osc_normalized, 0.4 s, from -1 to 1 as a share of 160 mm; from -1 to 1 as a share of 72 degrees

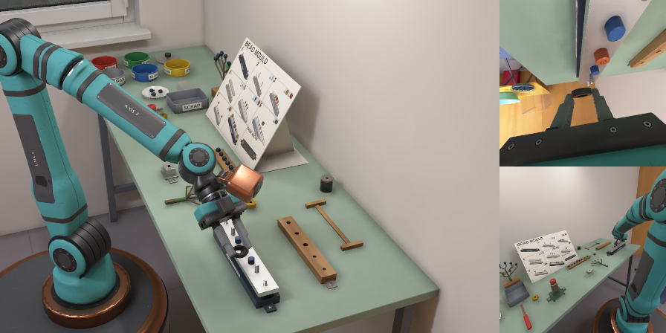R 426 -413 102, 27 -75 -60, 94 34 0, 35. Camera 130 -1571 1050, 23 82 -52, 97 -26 1

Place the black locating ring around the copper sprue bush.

[0.087, 0.169, -0.143, -0.003, 0.003, 0.013, 0.54]
